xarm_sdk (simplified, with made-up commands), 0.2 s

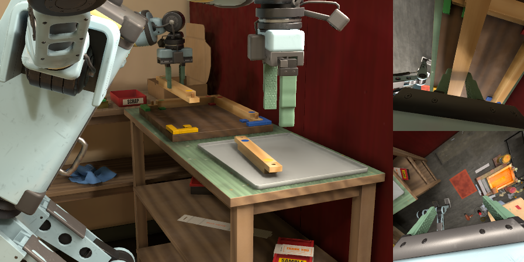R 436 -418 258, 0 0 -100, 0 -100 0, 110. L 294 555 140, 0 1 -100, 96 28 0, 32. Base. Camera 271 -1186 428, 5 97 -25, 100 -6 -2
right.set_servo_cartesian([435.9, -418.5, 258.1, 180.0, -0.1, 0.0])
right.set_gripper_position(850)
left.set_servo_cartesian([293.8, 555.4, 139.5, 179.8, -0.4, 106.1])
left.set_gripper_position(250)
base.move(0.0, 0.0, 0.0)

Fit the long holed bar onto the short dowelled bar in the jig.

right.set_servo_cartesian([435.8, -418.6, 258.0, 180.0, -0.1, 0.0])
left.set_servo_cartesian([291.5, 553.7, 135.5, 179.8, -0.4, 106.1])
left.set_gripper_position(156)
base.move(0.0, 0.1, 0.0)
